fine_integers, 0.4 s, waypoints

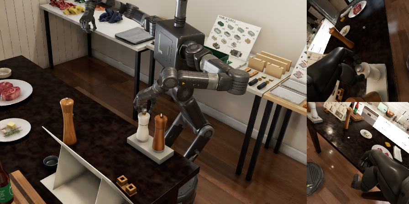R 371 -399 302, -16 19 -97, 76 64 0, 15, tips 17 26 107, 18 68 107, 6 44 74, -10 40 66, -21 39 60. L 354 378 203, -1 0 -100, -77 63 0, 31, tips 15 -23 125, 24 -70 126, 7 -70 125, -10 -40 66, -22 -39 59. Base. Camera 941 1566 1056, -40 -76 -52, -90 43 7
37077,-39931,30223,-12249,-26358,-1607,1517,1713,2566,10679,1762,6799,10735,636,4366,7396,-969,4035,6618,-2149,3930,5982,35414,37792,20250,13443,-28314,-30,3139,1515,-2338,12451,2369,-7003,12570,659,-6953,12515,-1030,-4004,6566,-2181,-3938,5919,0,0,0

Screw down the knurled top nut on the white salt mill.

37082,-39948,30215,-12041,-26451,-1565,1479,1719,2573,10601,1762,6811,10742,638,4380,7327,-953,4035,6610,-2142,3871,5911,35452,37708,20339,22668,-21753,13,3128,1528,-2325,12453,2368,-7008,12568,656,-6918,12515,-1035,-3994,6566,-2156,-3939,5920,12,26,2
